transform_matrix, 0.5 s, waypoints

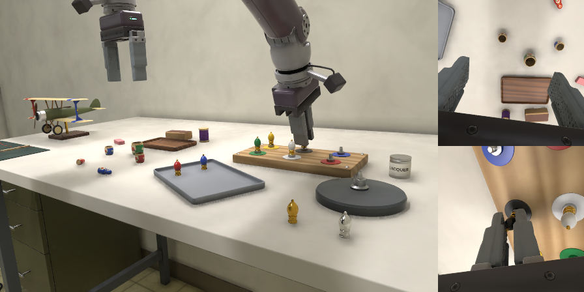R 709 -59 50, 37 7 -93, -93 -4 -37, 13. L 484 234 189, 0 0 -100, 0 100 0, 94. Camera 103 -427 188, 68 70 -21, 71 -71 -4
right matrix: 0.058 -0.927 0.372 0.709 -0.997 -0.035 0.068 -0.059 -0.050 -0.374 -0.926 0.050; gripper: 0.013
left matrix: -1.000 0.000 -0.002 0.484 0.000 1.000 0.000 0.234 0.002 0.000 -1.000 0.189; gripper: 0.094

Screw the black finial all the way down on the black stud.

right matrix: -0.841 -0.389 0.377 0.709 -0.391 0.918 0.074 -0.059 -0.375 -0.085 -0.923 0.048; gripper: 0.000
left matrix: -1.000 0.000 -0.002 0.485 0.000 1.000 0.000 0.235 0.002 0.000 -1.000 0.188
